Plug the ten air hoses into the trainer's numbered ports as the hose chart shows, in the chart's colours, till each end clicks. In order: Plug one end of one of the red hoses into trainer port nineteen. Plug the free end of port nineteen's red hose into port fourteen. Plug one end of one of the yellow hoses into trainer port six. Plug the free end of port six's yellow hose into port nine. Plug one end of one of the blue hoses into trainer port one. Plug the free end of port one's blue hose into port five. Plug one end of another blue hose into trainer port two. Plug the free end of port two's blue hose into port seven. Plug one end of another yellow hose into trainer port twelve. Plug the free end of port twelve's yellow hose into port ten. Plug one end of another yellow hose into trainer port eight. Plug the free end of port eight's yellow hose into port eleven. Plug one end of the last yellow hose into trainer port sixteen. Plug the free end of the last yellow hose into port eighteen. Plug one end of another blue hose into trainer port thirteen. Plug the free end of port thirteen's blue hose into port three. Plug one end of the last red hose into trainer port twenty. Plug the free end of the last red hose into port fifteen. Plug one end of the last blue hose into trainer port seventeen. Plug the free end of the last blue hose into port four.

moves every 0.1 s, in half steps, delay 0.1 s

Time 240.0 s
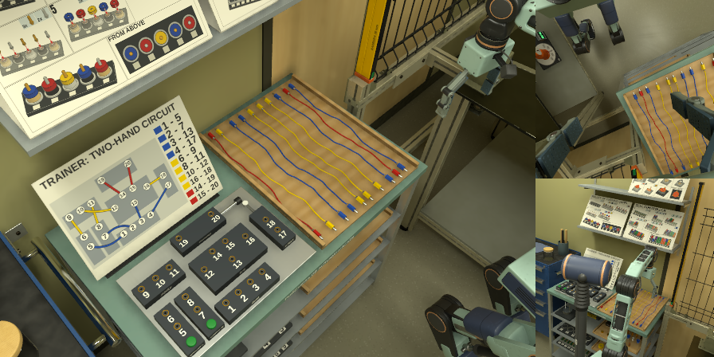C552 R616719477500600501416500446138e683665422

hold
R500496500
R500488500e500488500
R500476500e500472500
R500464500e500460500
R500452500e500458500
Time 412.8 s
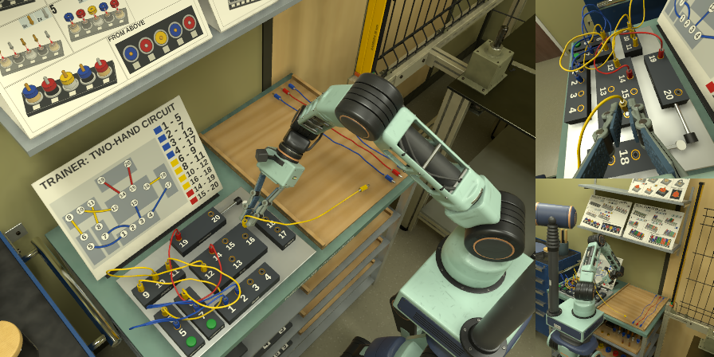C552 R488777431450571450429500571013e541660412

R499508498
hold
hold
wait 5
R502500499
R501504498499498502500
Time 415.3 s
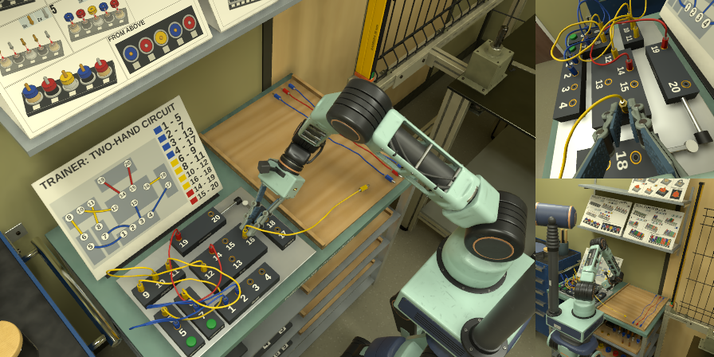C552 R488786430448568449429499571013e538667417

R498526501
R500522500
R500526500
R500530500e488514493
R498502501501500498500e500496494
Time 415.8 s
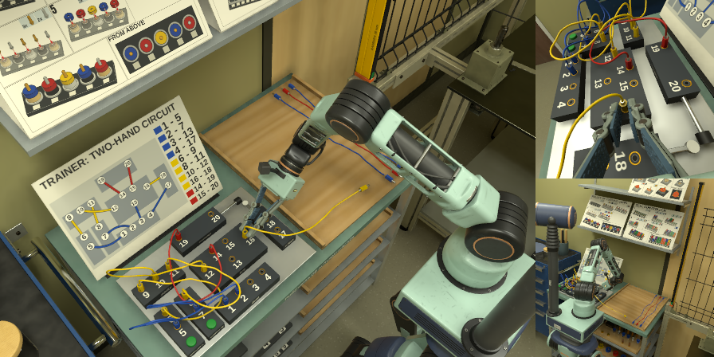C552 R488787430447568448429499570013e538668418

R498502501503500495500
hold
hold
hold
hold
R502504501503502497510
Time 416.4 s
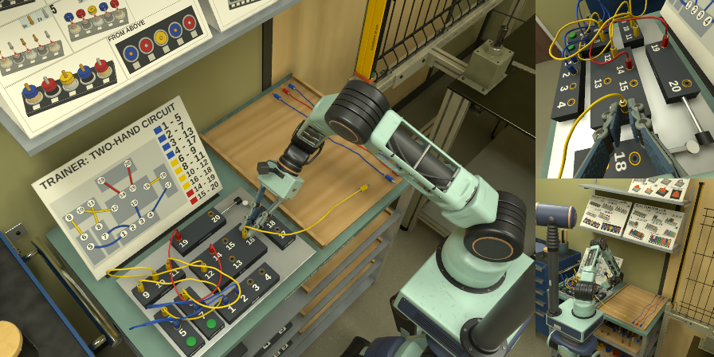C552 R487787430448569449429499570013e538668417

hold
R500502500
hold
hold
hold
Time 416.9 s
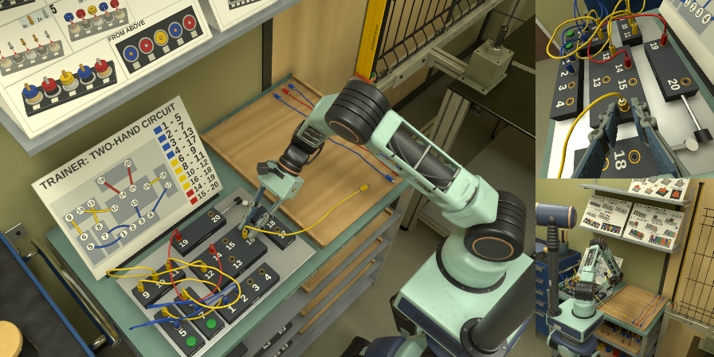C552 R488787431449570450430499571023e538667416

R507480504
R516458512503500497500
R526434526509502487500
R535422536517504477500
R545416544523506469500e538428432
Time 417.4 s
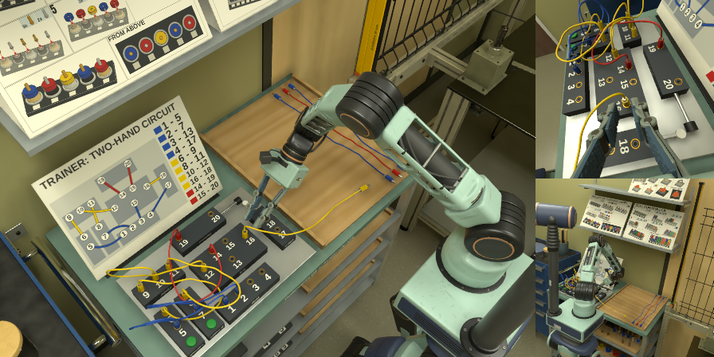C552 R492777434453575454430500572023e542660413

R552422546525506462500
R564438547528508459500
R579460547530508459500
R595480545528506459500
R603492543528506459500e502496446
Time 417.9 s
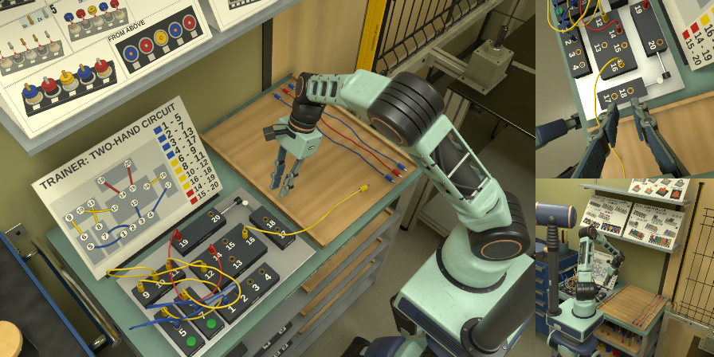C552 R510760447480596478436504577023e551645396

R606498542528508459500e491506444
R608498541530508459500e483514444
R609498543530506459500
R606500542530506457500
R600510542530508457500
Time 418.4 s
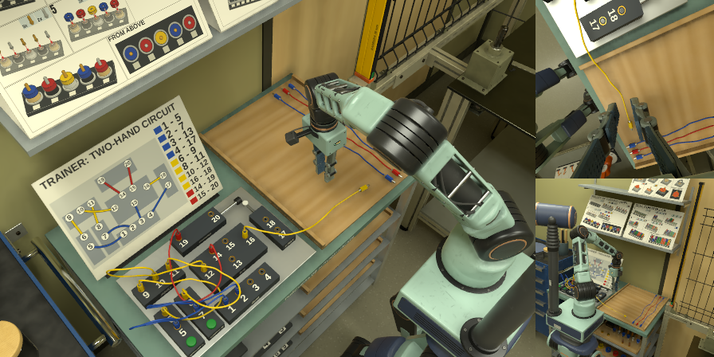C552 R538759458515599504443505582023e550646383

R591524538530508459500
R577550533530508459500
R562574529530506459500
R548582524527506462500
R539576521524506467500
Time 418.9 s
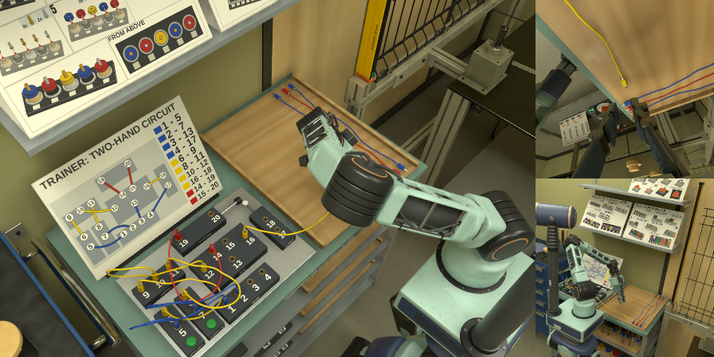C552 R559772466550583526451502587023e533667372

R531558515518504474500
R521540509512502484500
R509518504507500494500
hold
R500500500
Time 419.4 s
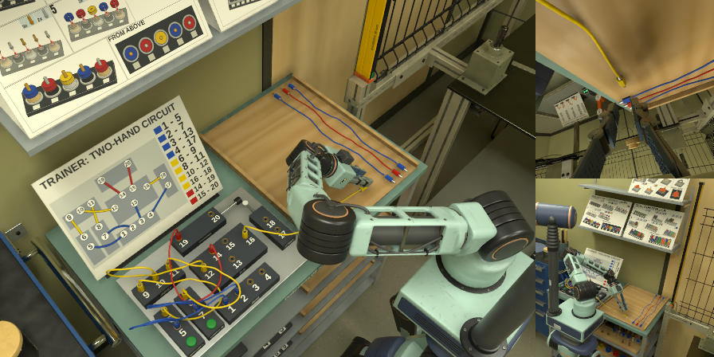C552 R564783469564569534454499589023e523692369

hold
R500504500
R501522502498494501500
R502540506497486503500
R502544506497488503500
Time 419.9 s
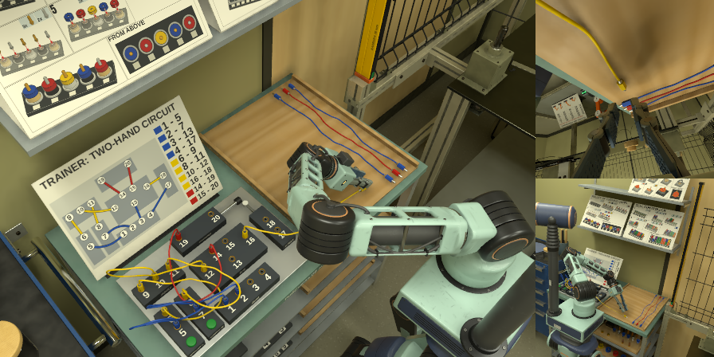C552 R565786470562570535451500587023e523692369

R499538502497492503500
R499536502
R501530502
R500518500
hold
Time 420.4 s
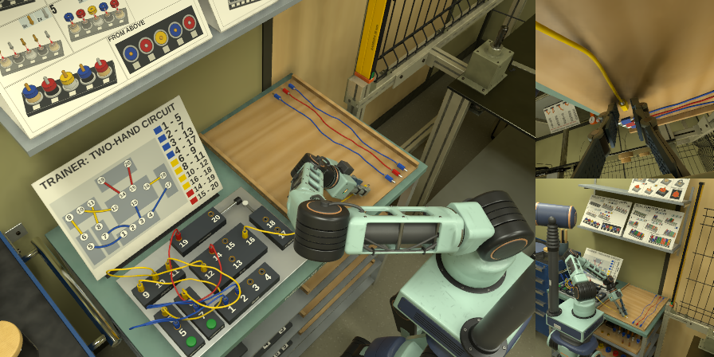C552 R565796470559571537446500584023e522696372

hold
R499502498500500500477
hold
hold
hold
hold
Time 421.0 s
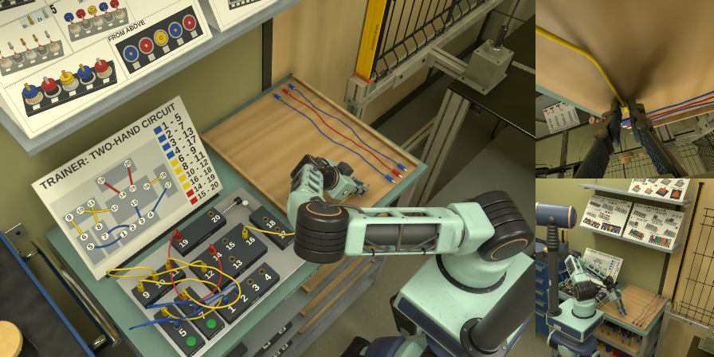C552 R565796470559571538446500584014e522696371

hold
hold
hold
R498478499
R493454496497500503500e510462485
R483426490492498510500
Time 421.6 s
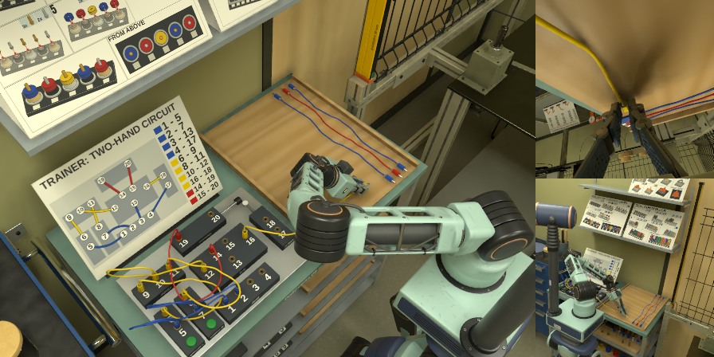C552 R564794470559571538446500584013e522695371

R474412488486498518500
R468414488478496527500
R465422486471496532500
R463430485469496537500
R459438484467496538500
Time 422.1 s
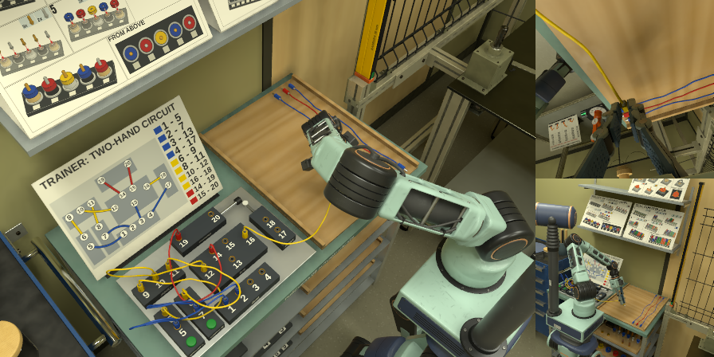C552 R556771466539589524443502582013e534665374

R454450481469496537500
R444460478469496537500
R437474473469496539500
R431484473469496539500
R426490470469494539500
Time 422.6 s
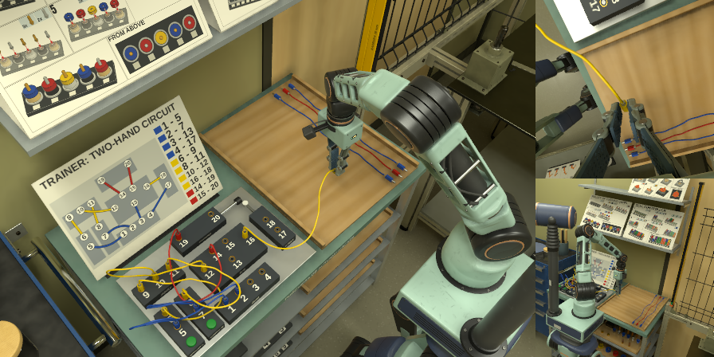C552 R544760461507600500439504579013e555641390

R423492469469494539500e515496556
R423494467467496540500e504506555
R423496467467496540500e498514556
R423498467469496539500e493520558
R423502467469496539500e485528560
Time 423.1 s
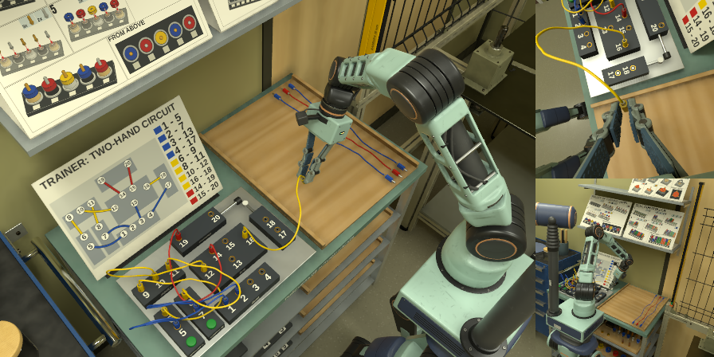C552 R521758452470590469433503574013e559641405

R423528469470496537500e469546564
R426558470475496531500
R442582476485498521500
R462588483
R478574489499502502500
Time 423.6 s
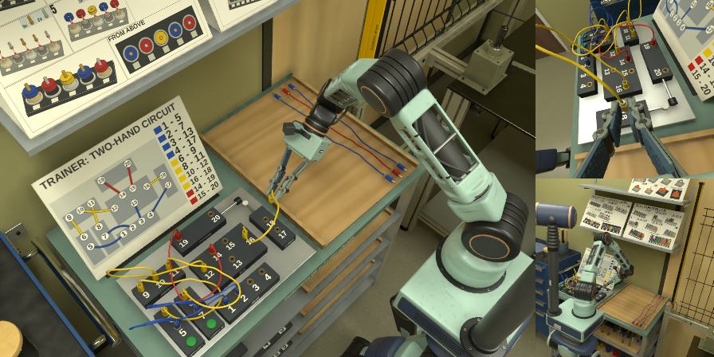C552 R503770445451571450429500571013e551653420

R488552493
R495528497
R499510498
hold
hold
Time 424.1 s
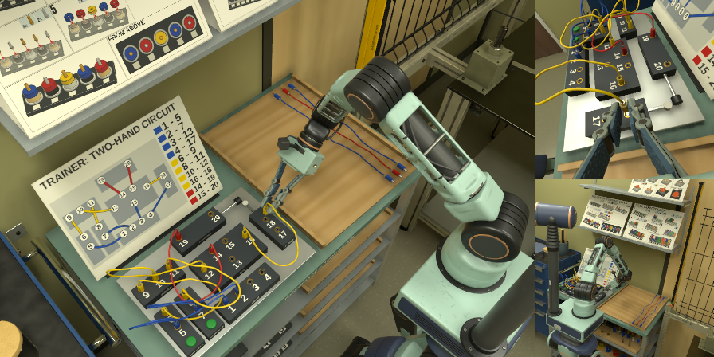C552 R501779444450571451430500571013e547661424

hold
hold
hold
hold
R500502500
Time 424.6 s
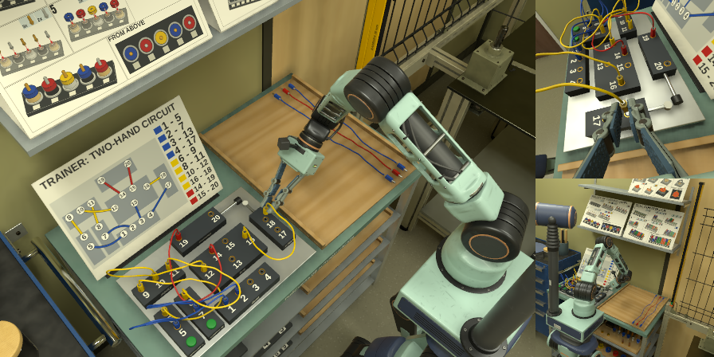C552 R501779444450571451430500571013e547661424

R499506498
R499510498
R501512498
R500510500e492510500
R500510500
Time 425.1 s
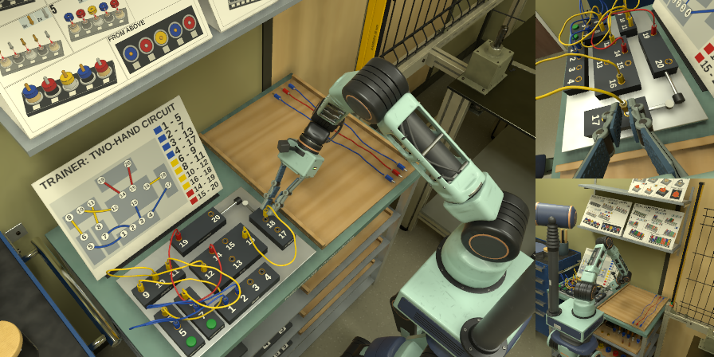C552 R501781443450571451430500571013e546662425

R500510500
R500510500
R500510500
R500510500
R500512500
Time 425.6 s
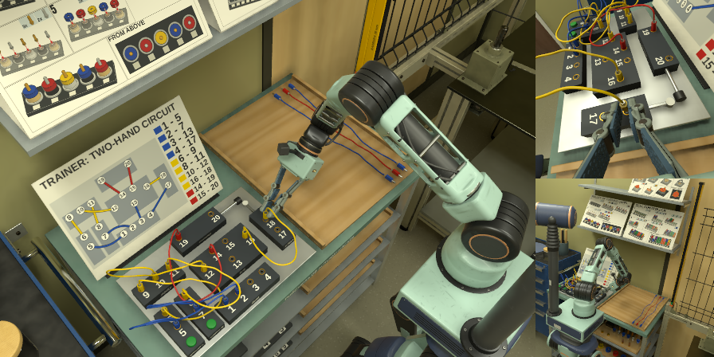C552 R501783443450571451430500571013e544664425

R500514500
R500514500
R500514500
R500518500
R500522500
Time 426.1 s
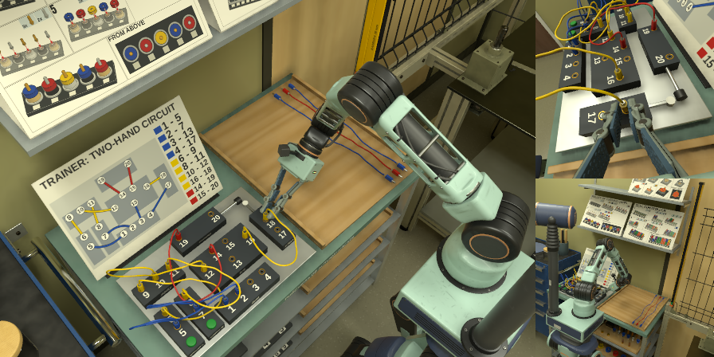C552 R501785443449570450430499571013e544665427

R500524500
R500522500
R500524500
R498502501500500500500
R500502500501500498500
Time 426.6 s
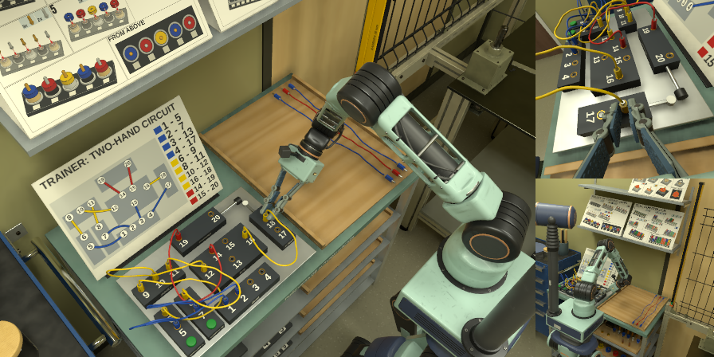C552 R501786443448569449429499571013e544667428

hold
hold
hold
hold
R500502500501500498510
hold
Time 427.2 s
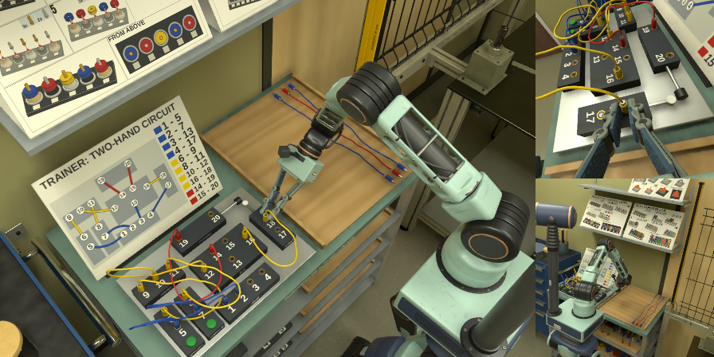C552 R501786443449570450429499571013e544666428

hold
hold
hold
hold
R508480506502500499500
R516456514504498499500
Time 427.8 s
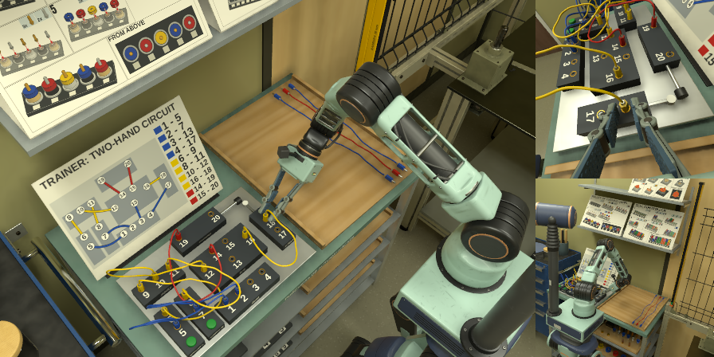C552 R501786443450571450429500571023e544666427

R528430526513492501500
R536414536523484500500e536434464
R539398539531478500500e544424447
R537394538535476499500
R534396543539472498500
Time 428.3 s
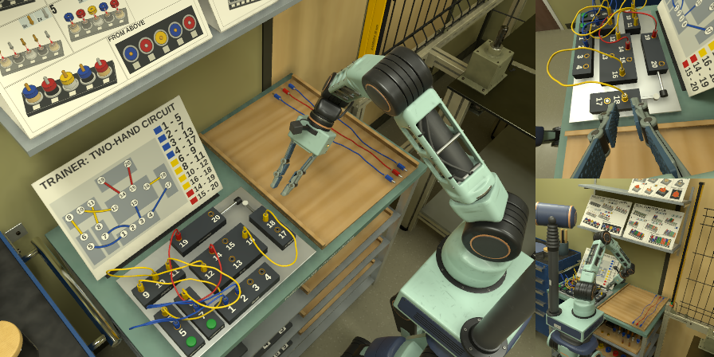C552 R509767451454578458423489563023e553651419

R532406551539470498500
R536444573539472498500
R543480600539472500500
R547504614539472500500e498510523
R548512618539474498500
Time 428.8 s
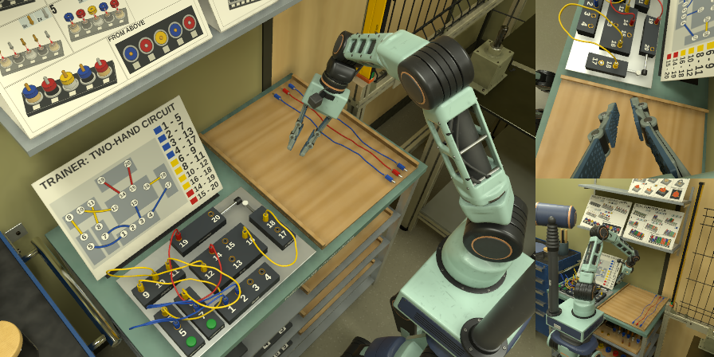C552 R519748468463590478410471534023e564639411

R548514618539474498500
R548514620539474500500
R548516620539474500500
R540518618539474500500e503520543
R516530616541474499500e495528545
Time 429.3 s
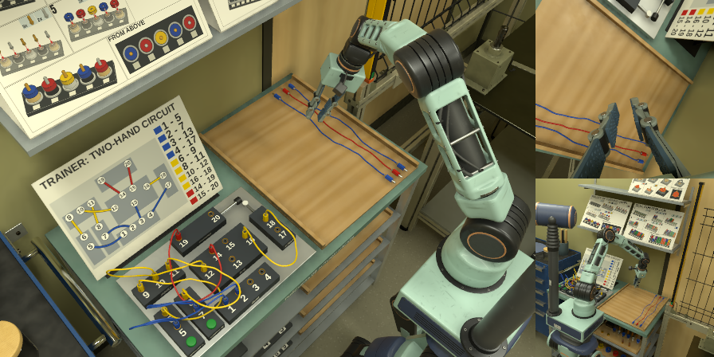C552 R533752503466594505406466495023e565643422

R490544610544474501500e492536548
R468558604542474501500
R453564597541474499500
R445568597541474499500
R444566594540474502500
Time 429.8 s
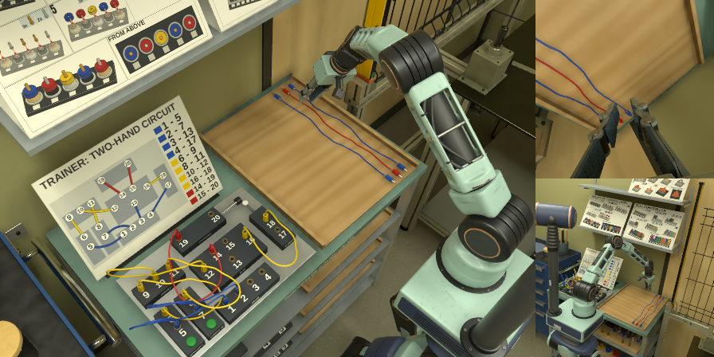C552 R527765532462588530412476460023e562655436

R445566595540474502500e506570569
R446566593542476501500e512578569
R448562586538478502500e518582566
R458552575532480502500e519580557
R467536556525486502500e516564543
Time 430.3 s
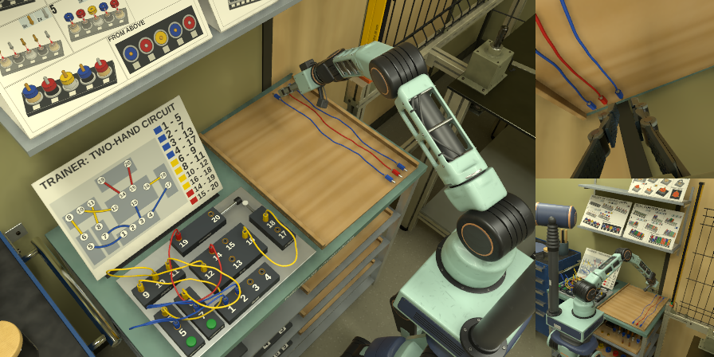C552 R514783557454575548424494435023e564675454

R477526537517490502500e512546528
R487512520511496503500e506526515
R493504506505498503500e503510505
hold
hold
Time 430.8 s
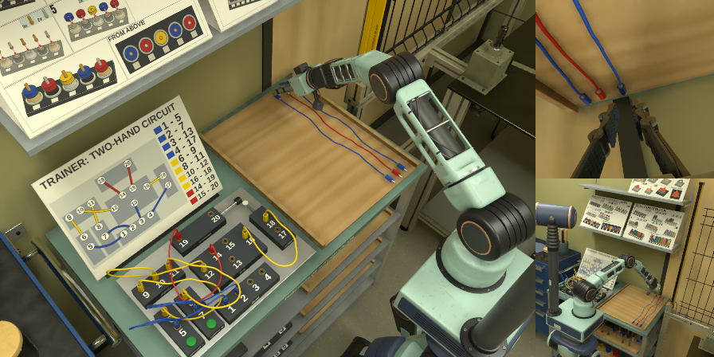C552 R510787563450569552429501430023e566686460

hold
hold
hold
R498502499
hold
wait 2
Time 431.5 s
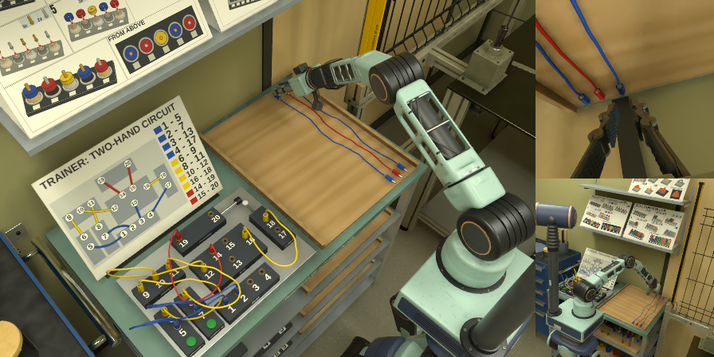C552 R510787563449569552429501430023e566686460

R502518499498502499500
R502536499497502497500
R502542499
R502532499
R502516499
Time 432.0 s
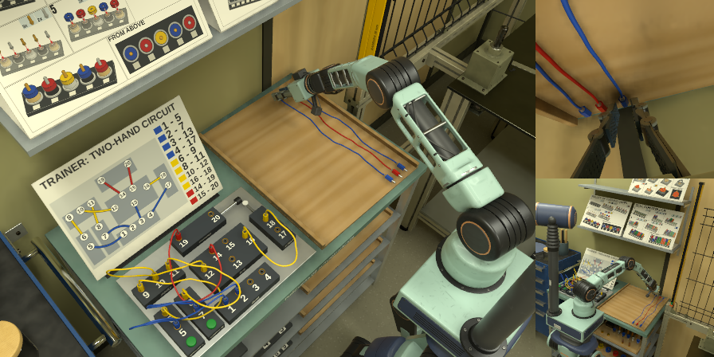C552 R510793563451570552428501431023e565690461

hold
R500502500
R500502500498500501477
hold
hold
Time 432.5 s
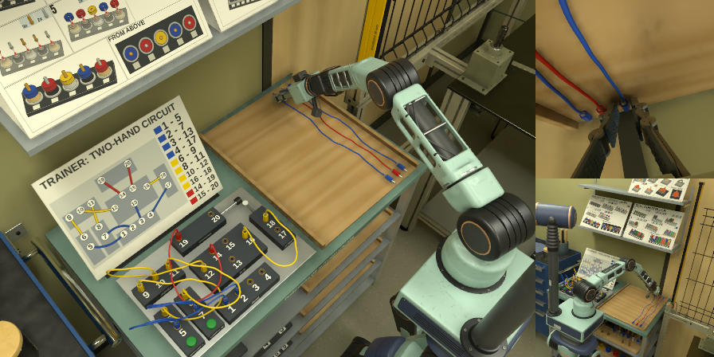C552 R510795563451570551428500431020e565691462

hold
hold
hold
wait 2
R501478496
R503454489498502499500
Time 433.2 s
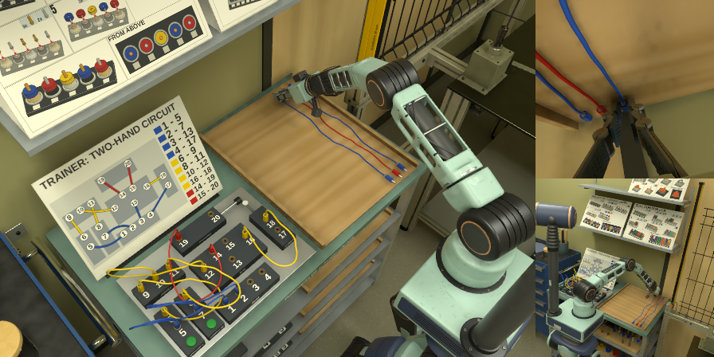C552 R510796563451570551428500431013e565692462

R509422481494506500500
R514408467485510500500
R516398450477516500500
R515398434469520500500e460418422
R511408416463524500500
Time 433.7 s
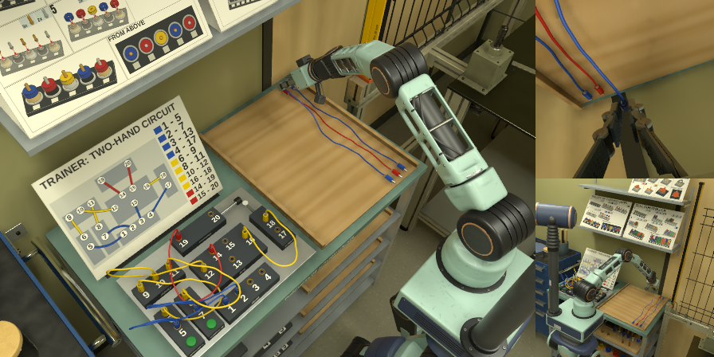C552 R512778558453574549424495435013e563673453

R508422405460528498500
R500440392460528498500
R492456384460526498500
R488468377460526498500
R485474376462526498500
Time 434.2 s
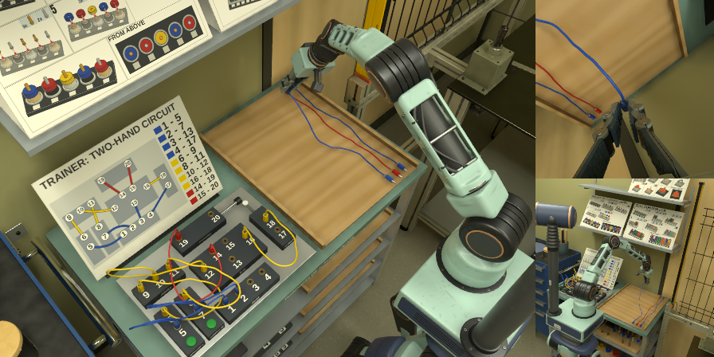C552 R513756529462588530411475462013e556656431

R485476376463524500500e492470438
R484476376461524500500e495474441
R479478375461526500500
R473484377462524498500
R465488377463524500500
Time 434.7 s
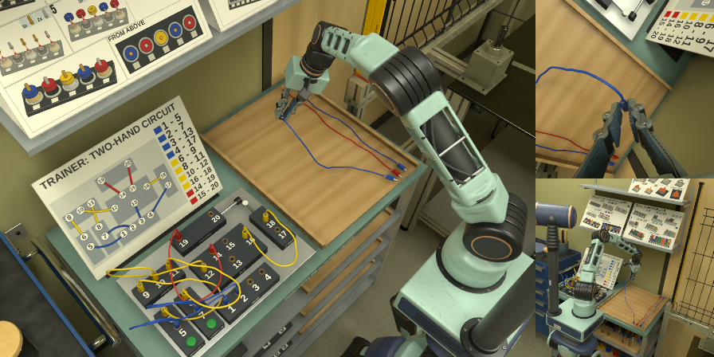C552 R509750499466594510406467490013e555647414

R461490378461526500500
R457494379461526500500e497492466
R455494377463524500500e497494466
R455496377463524500500e500492469
R457494379463524502500e503490472
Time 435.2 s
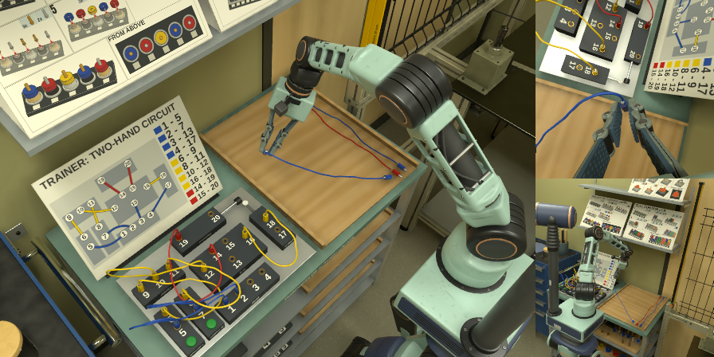C552 R498747463465592484408470527013e555643404

R456496383463524502500
R456502381463526502500
R458524389461526500500
R463548398461526500500
R470576417463524502500e457538509
